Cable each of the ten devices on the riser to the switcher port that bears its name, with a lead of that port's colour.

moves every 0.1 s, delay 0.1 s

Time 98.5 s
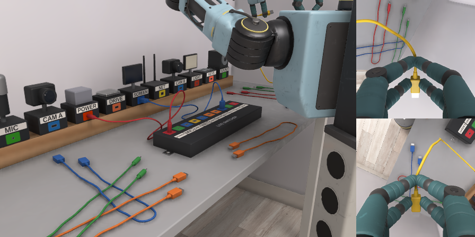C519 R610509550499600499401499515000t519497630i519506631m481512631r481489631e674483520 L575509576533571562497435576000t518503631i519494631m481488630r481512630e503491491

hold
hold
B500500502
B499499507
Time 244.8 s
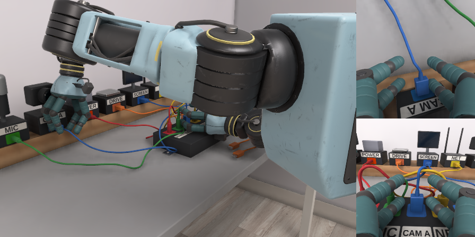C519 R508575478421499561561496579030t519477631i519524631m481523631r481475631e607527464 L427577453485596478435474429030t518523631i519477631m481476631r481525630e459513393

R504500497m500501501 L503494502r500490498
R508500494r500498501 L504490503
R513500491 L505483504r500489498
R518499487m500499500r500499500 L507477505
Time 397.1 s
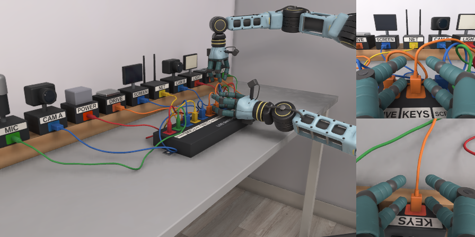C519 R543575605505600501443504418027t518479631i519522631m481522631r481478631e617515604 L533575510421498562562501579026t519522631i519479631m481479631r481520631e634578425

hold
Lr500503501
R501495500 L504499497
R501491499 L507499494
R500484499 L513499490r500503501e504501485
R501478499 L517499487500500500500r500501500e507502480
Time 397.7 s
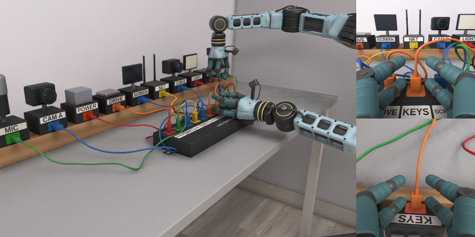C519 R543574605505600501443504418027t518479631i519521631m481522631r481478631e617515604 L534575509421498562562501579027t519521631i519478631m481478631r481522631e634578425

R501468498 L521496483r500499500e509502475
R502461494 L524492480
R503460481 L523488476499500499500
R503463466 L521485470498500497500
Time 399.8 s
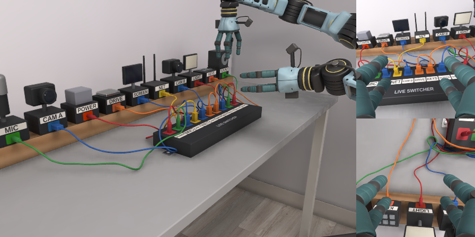C519 R549544571504600502446504416078t518453631i519547631m481546631r481454631e615506600 L554551479423521560563515576078t519547631i519453631m481454631r481546632e634546379

R527489470499483501500 L538479451445520503500
R527489470499481500500 L536483453445524501500
R527490470499480500500e504495501 L535485456447528500500
R527490470499479500500 L535486459449533498500
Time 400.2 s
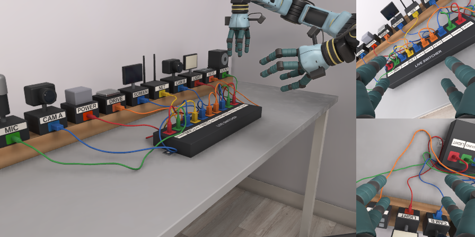C519 R556541562503600501460502408080t518452631i519548631m481547631r481452631e617506602 L565544464431551552572554543079t519548631i519452631m481452631r481548631e642519369

R527489470499478500500 L534486460451536496500
R527489470499478501500 L534486460454540494500
R527489470498478501500 L533486460457542492500
R527489470498479501500 L534486459460544490500
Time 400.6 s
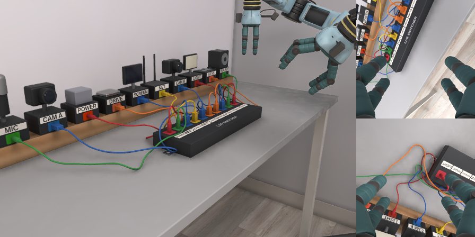C519 R566537551501600501485502401080t518452631i519548631m481548631r481452631e617504602 L577540449452580537578558476080t519548631i519452631m481452631r481548631e648508368

R527489470499480500500 L534486457462546488500
R527490470499482500500 L536486455465548486500
R526490471500484500500 L538485452469549484500e500489503
R524491473499487500500 L539486450474546482500e504491501
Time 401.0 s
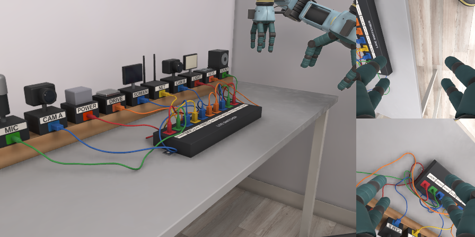C519 R574534542500600501507501400080t518452631i519548631m481548631r481452631e616502600 L588537435476595519558529424080t519548631i519452631m481452631r481548631e648505369

R522491476499489500500 L539485450479541483500
R519493480 L536487454485529486500
R515494484 L531489461491518491500
R510496490 L522493474495509495500
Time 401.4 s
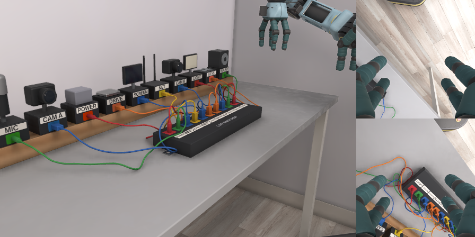C519 R580532535500600500518500402080t518452631i519548631m481548631r481452631e615499598 L600532420497600503524504403080t519548631i519452631m481452631r481548631e653504367

L512496485
R503499498500500500500
hold
hold
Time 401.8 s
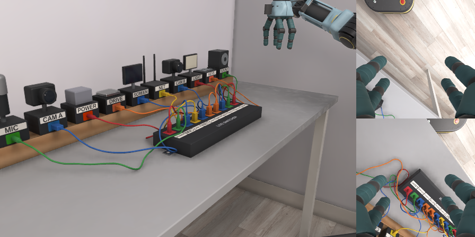C519 R582531533500600500518500402080t518452631i519548631m481548631r481452631e615499598 L604531414500600500519500402080t519548631i519452631m481452631r481548631e655505366

hold
hold
hold
R501500501 L501500501
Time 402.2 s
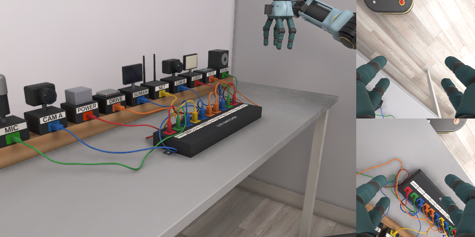C519 R582531532500600500519500402080t518452631i519548631m481548631r481452631e615499598 L604531414500600500519500402080t519548631i519452631m481452631r481548631e655505366

hold
hold
L501500501
hold
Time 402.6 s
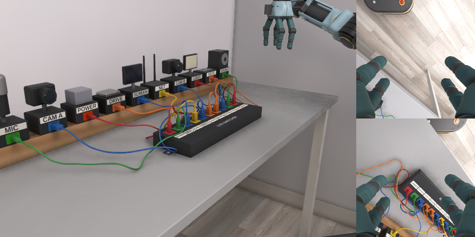C519 R582531533500600500519500402080t518452631i519548631m481548631r481452631e615499598 L604531414500600500519500402080t519548631i519452631m481452631r481548631e655505366

done
